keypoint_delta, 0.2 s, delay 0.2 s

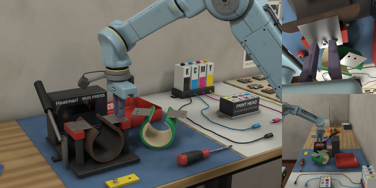R -62 366 988, 0 100 0, -48 0 88, 18. Camera 497, 0 31 95, 100 0 0

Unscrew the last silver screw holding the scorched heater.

R507503501468499498534499501
